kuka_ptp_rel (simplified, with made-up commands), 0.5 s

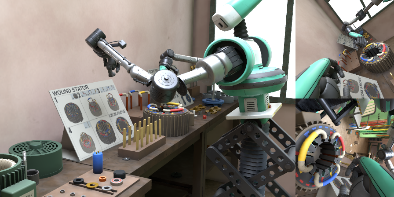R joints 81 41 -71 105 109 -66 -110, 468 12 947, 46 48 -75, -84 51 -19, 12, tips 17 28 107, 17 67 108, 6 43 74, -10 40 66, -21 39 60. L joints 63 54 -18 79 111 -100 -57, 513 313 1061, 6 -28 -96, -16 94 -29, 13, tips 18 -27 106, 17 -67 108, 6 -43 74, -10 -40 66, -22 -39 60. Torso joints 219. Base. Camera -332 1619 1250, 46 -87 -18, -88 -47 1

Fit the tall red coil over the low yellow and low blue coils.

R: PTP_REL {A1 5.92, A2 -1.06, A3 -6.41, A4 -1.44, A5 -28.30, A6 6.85, A7 -4.54}
R: GRIP(12.2)
L: PTP_REL {A1 -0.01, A2 -0.04, A3 -0.04, A4 -0.11, A5 -0.03, A6 0.00, A7 -0.09}
L: GRIP(12.9)
